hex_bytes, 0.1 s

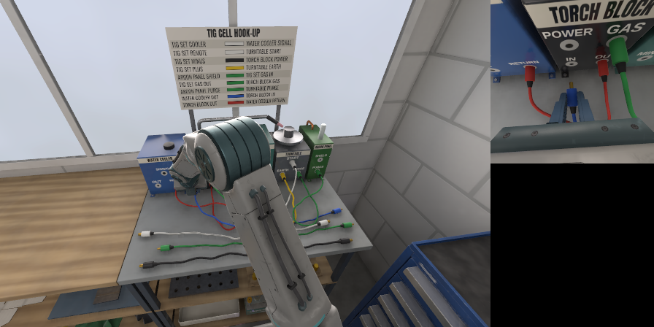R -204 582 599, -7 87 48, 99 0 15, 17. Base. Head -11 37. Camera 653, 0 60 80, 100 0 0

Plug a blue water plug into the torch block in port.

80D80481B800800800FEC800800800800800
